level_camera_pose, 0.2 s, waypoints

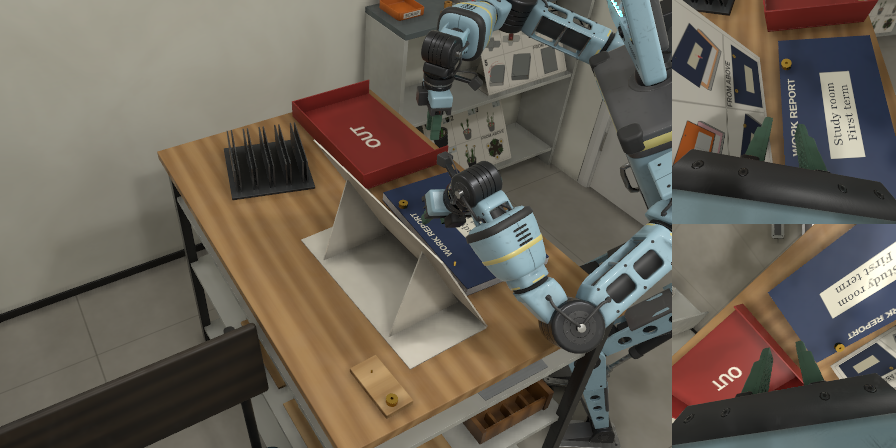R 232 861 1306, 0 100 0, 8 0 -100, 33. L 212 913 1044, -23 84 50, 97 14 20, 33. Base. Camera 1020, 0 66 75, 100 0 0
R558715577500600500508500400033 L553728511477584550597514520033 B500500500

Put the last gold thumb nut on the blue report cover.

R553720567501600500513500401033 L558727499471579555595517525033
